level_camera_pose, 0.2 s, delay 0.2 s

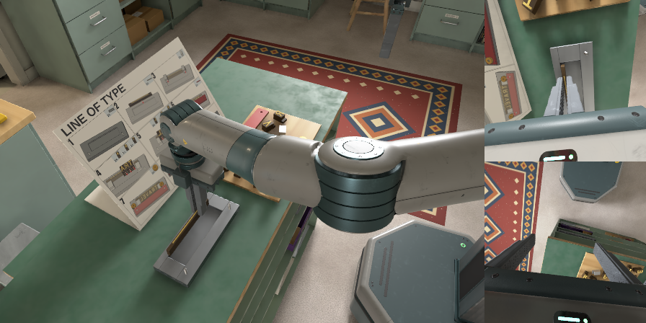R 375 509 887, 0 100 0, -37 0 -93, 128. L -123 698 487, -1 100 -3, 88 0 -47, 7. Camera 1604, -2 74 67, 100 3 0
R594627472500600500463500407128 L469675372499600497588500453007

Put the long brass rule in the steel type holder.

L469678372498600498588501452000
